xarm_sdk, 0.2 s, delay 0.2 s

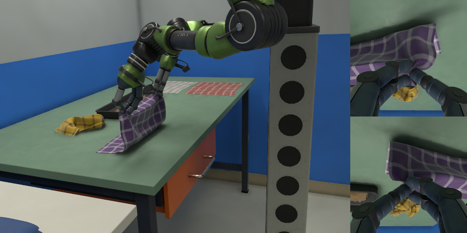R 343 -117 943, 37 16 -91, -28 96 6, 0, tips 0 -6 145, 12 6 147, -12 6 147. L 367 118 937, 33 -24 -91, 49 87 -5, 0, tips 0 11 145, 12 -4 147, -12 -4 146. Base. Camera -69 1060 1204, 27 -92 -28, -96 -27 -5
right.set_servo_cartesian([343.3, -116.8, 943.1, 176.4, 23.7, -165.1])
right.set_gripper_position(0)
right.move_thumb(0.0, -6.2, 145.1)
right.move_index(11.5, 5.7, 146.9)
right.move_middle(-11.5, 6.2, 146.7)
left.set_servo_cartesian([366.9, 117.9, 936.6, -176.7, 23.8, 152.3])
left.set_gripper_position(0)
left.move_thumb(0.0, 10.7, 144.7)
left.move_index(11.5, -4.5, 147.0)
left.move_middle(-11.5, -3.9, 145.8)
base.move(0.0, 0.0, 0.0)

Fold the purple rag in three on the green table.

right.set_servo_cartesian([301.5, -112.4, 902.8, 174.6, 19.5, -164.9])
right.move_thumb(0.0, 8.6, 137.9)
right.move_index(11.5, -6.9, 141.0)
right.move_middle(-11.5, -6.2, 141.1)
left.set_servo_cartesian([325.3, 122.6, 897.5, -175.1, 20.1, 152.7])
left.set_gripper_position(4)
left.move_thumb(0.0, -2.6, 138.9)
left.move_index(11.5, 7.7, 141.6)
left.move_middle(-11.5, 5.6, 141.5)
base.move(0.0, 0.1, 0.0)
